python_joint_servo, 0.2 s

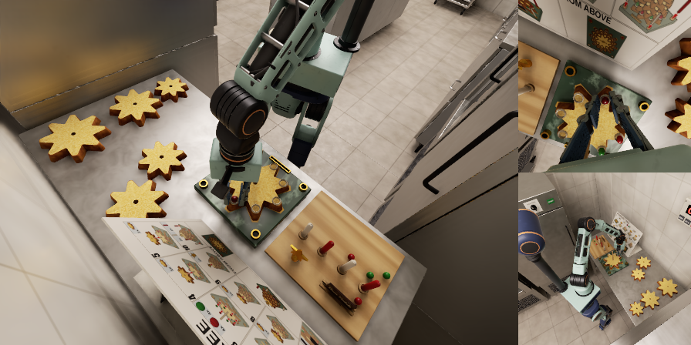R joints -30 45 -34 104 36 43 -46, 523 36 74, 0 0 -100, 38 -93 0, 23. Torso joints 432. Base. Camera 781 153 608, -55 -14 -82, -40 91 11
arm.servo_j([-0.519, 0.783, -0.591, 1.806, 0.623, 0.742, -0.797])
arm.gripper.move(0.023)
torso.move(0.432)
base.move(0.000, 0.000, 0.000)

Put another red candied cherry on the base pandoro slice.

arm.servo_j([-0.524, 0.776, -0.595, 1.808, 0.618, 0.748, -0.792])
